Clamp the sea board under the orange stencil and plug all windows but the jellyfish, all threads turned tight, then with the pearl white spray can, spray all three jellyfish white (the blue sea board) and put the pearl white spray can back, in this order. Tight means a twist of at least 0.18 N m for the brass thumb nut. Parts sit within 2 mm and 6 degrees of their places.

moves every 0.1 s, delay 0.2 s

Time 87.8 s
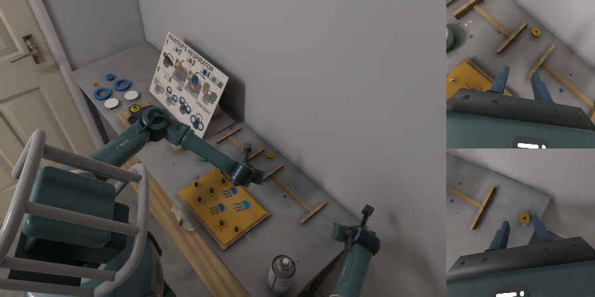C550 R602752373513582556597500477046e551692283 L533748431526578557591500458046e451679423

L530506540502504498500
L528506536502504498500
L521505528501504499500
L514504518
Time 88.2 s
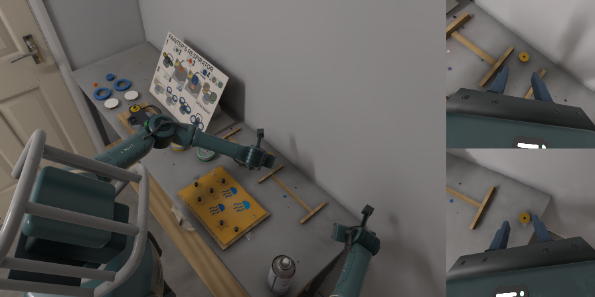C550 R602752373513582556597500477046e551692283 L545750449531576557588499453046e456684418

L507503508
L503501501
hold
hold
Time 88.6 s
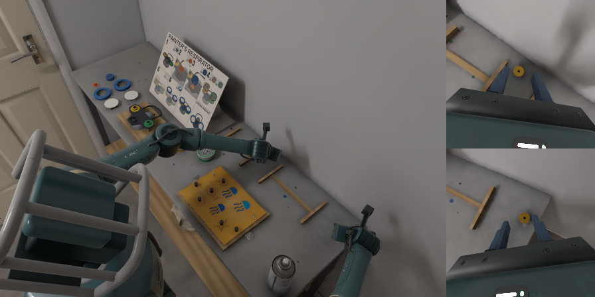C550 R601752373513582556597500477046e551692283 L549751454532576557587499451046e459687415

hold
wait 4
R503503502 L501504502
R505507505 L502509505
R506513508 L503514507501500500500
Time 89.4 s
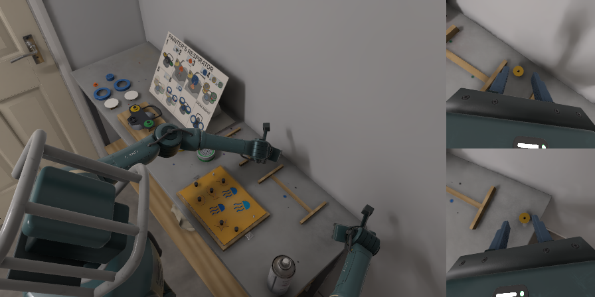C550 R602752373513582556597500477046e550693284 L549752454533576557587499451046e460687414

R506516508 L503516509
R504516506 L503516507
R502513504 L502513505
hold
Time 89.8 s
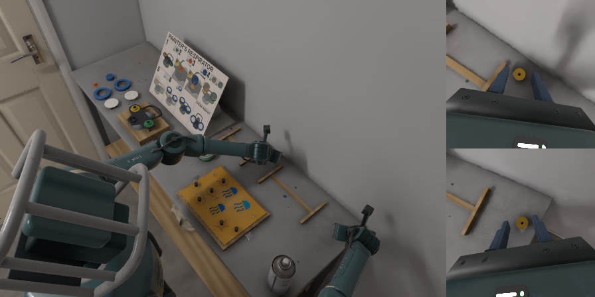C550 R604757376513582556597500477046e548695290 L550758457532575557587500451046e462691411

L501502501
R500500500
R500500500500500500460 L500500500500500500460
R500500500500500500460 L500500500500501500460
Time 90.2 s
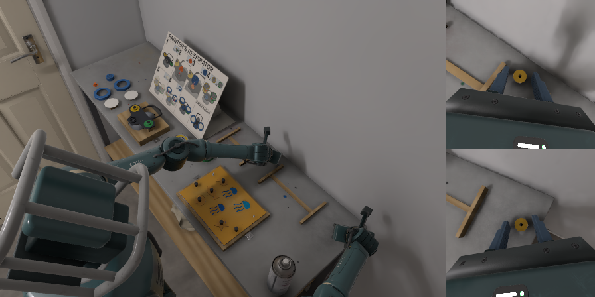C550 R604760377513582556597500477046e547697293 L551760458533575557587500451046e464694407

R500500500500500500460 L500500500500500500460
R500500500500500500467 L500500500500500500462
hold
hold
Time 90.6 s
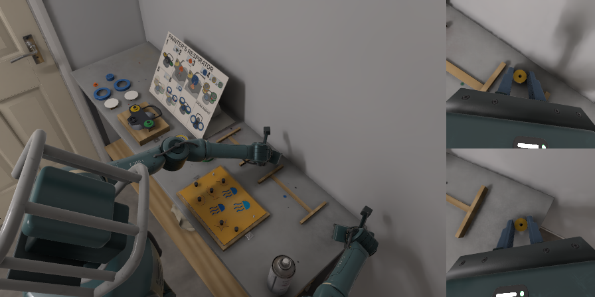C550 R604760377513582556597500477026e547697293 L551760458533575557587500451026e464694407

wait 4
R500496500 L500496500
R499490500 L499491500
R493484501500498500500 L493484497
R484482503500495500500 L485481493e481475527
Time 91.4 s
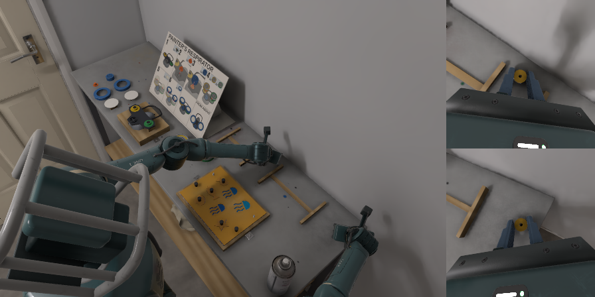C550 R604759377513582556597500477026e547697293 L551759458533575557587500451025e464694408

R470484505500491500500 L474483488500499500500e473473531
R459487507500488500500 L464487483
R452491508500486500500 L458491480499499500500
R448492509500485500500 L454492479
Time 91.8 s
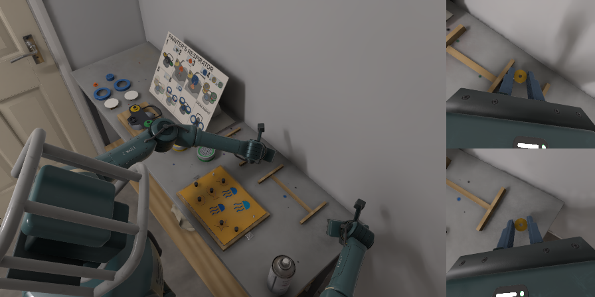C550 R595752378508582557599500487026e549693287 L543752454533575558587500451025e456685418

R446494509500485500500 L452494478500499500500
R446495509500485501500 L452496477500498500500
R446496508500484501500 L452498477e469492514
R445497508500484500500 L452499477500499501500e469493512
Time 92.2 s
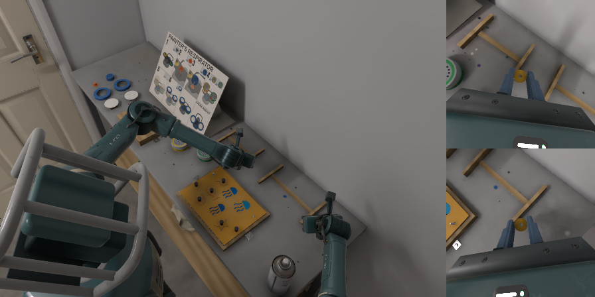C550 R572749382496582557600499508026e551691281 L523749444533575558588499452025e439678430

R445498509500485500500 L453500477500499501500e470497510
R446498509500485501500 L455502479e473499508
R447500508500485501500 L465503484
R449502508500485500500 L476503489500499501500
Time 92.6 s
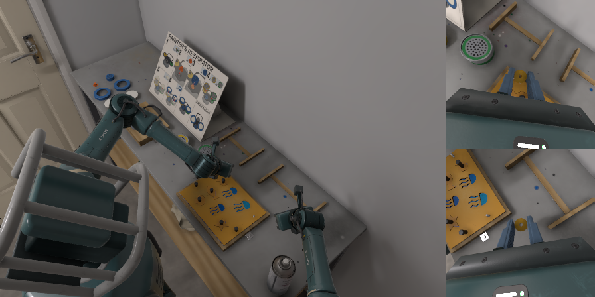C550 R549748386483582555595500531026e551691282 L502748435532575558588499453025e425676435

R459503506500488500500 L488502494
R472502504500492500500 L496501498
R485501502500496500500
hold
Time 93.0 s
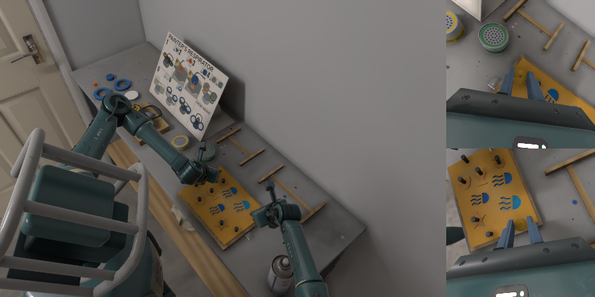C550 R529748388472582550587500549026e550692287 L494749431531575558589499454025e419676436

R499500500
hold
hold
R502502500 L501501502
R503504501501500501500 L502502505
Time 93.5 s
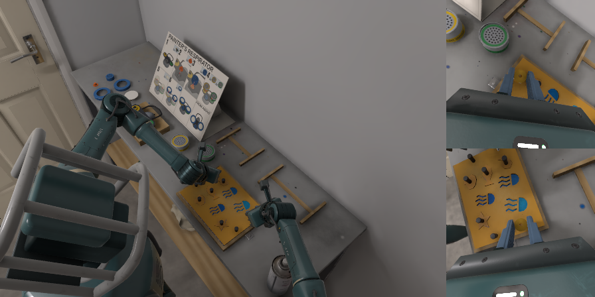C550 R527749389471582549586500551026e549693288 L494749431531575558589500454025e419676436

R502505502 L502503506
R501505501 L502504505501500500500
R501505500 L501505503
R501506500 L500506500
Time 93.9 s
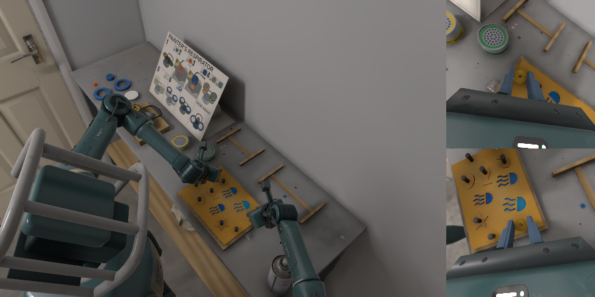C550 R527750389470581550586500551026e549694288 L494750432531575558589500454025e419676436

R500507500 L500507500
R500507500 L500507500
R500506500 L500506500
R500504500 L500505500
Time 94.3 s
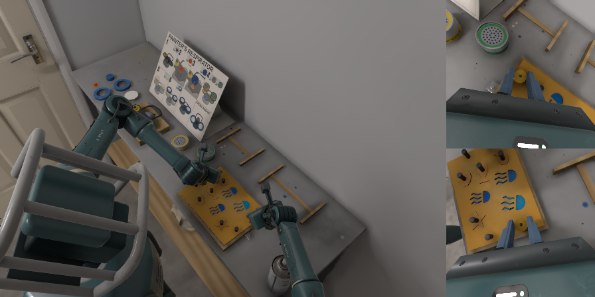C550 R528753389470581550586500551026e549695288 L494753433530575559589500454025e419678436

L500503500
hold
hold
R500502500499500500512 L501503500499500500513
hold
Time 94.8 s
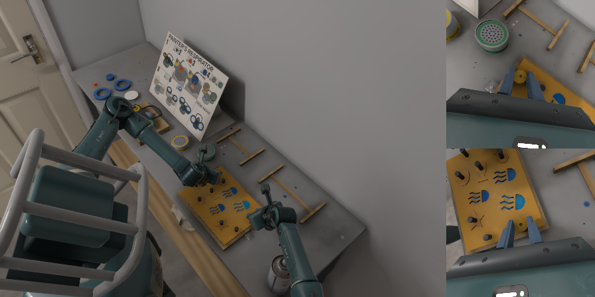C550 R528754389470581550586500551026e548696288 L494754433531575559589500454025e420679436

R500501500500500500500
hold
hold
R500500500499500499500 L500500500499500501500
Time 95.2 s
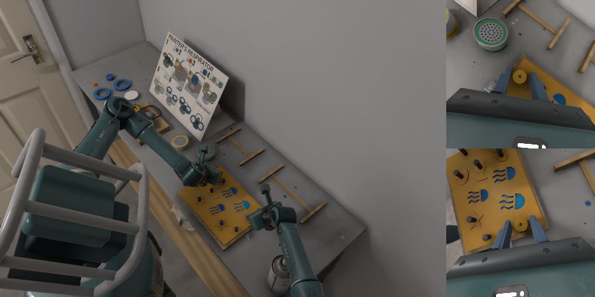C550 R528755389470582550586500551038e548696288 L495755433531575559589500454038e420679436

R500500500496500498500 L499501500496500503500
R500501500491500495500 L499501500491500504500e497492501
R500502500488500493500e498482521 L500501500487500506500
R500502500486500492500 L500501499485500507500
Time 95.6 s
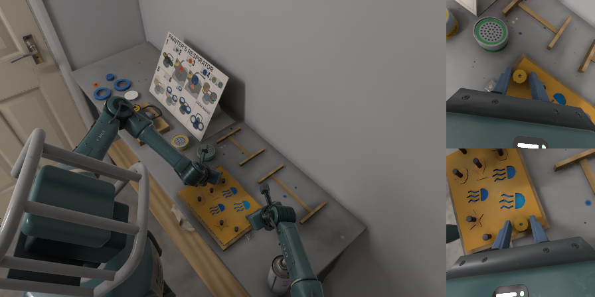C550 R528755389472583548586500551038e548695290 L494755433529577557589500454038e420679436

R501501499485500491500 L500501498484500508500
R501502498484500490500 L499502499484500508500
R501501499484500491500 L499501499484500508500
R501501499484500491500 L499501498483500508500
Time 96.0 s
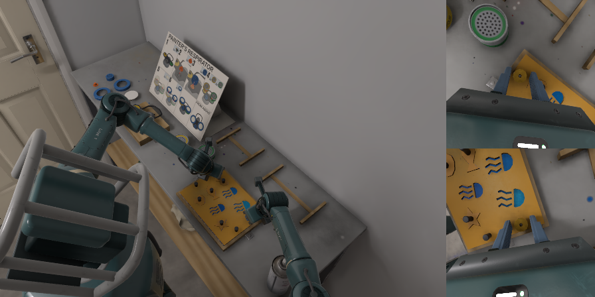C550 R528756389484595527586500551038e545687303 L494755432519591536589500454038e418675436

R500501499486500492500 L500500498483500508500
R500500499489500493500 L499500498484500508500
R500500499492500495500 L499500498486500507500
L500500498490500505500
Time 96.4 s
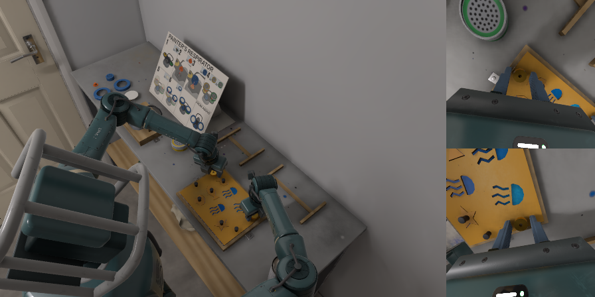C550 R528756388496600506586500550038e539683314 L494756432507599513589499454038e420676436

L500500499494500503500
L500500499497500501500
hold
hold
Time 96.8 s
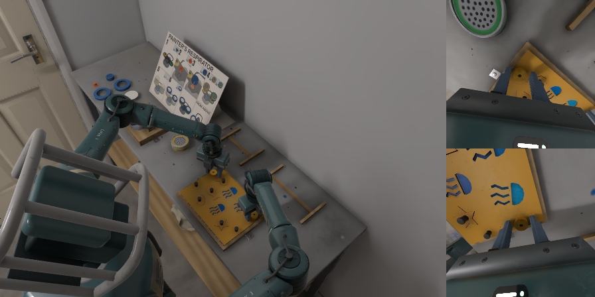C550 R528756388499600501586500550038e538683316 L494756432501600500589499454038e421677436

hold
hold
R500500500500489500497 L500500500500492500497
R500500500500476500497 L500500500500482500500
R500500500500463500500 L500500500500472500500e502498500
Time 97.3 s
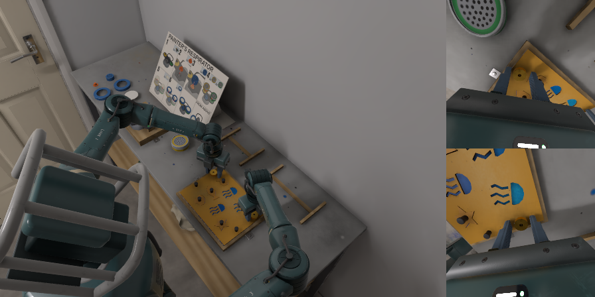C550 R528756388499600501585500552038e538683316 L494756431501600500590499456038e421677436

R500500500500453499500 L500500500500465500500
R500500500500449499500 L500499500500461500500
R500500500500448500500 L500500500500460501500
R500500500500448500500 L500500500500461501500
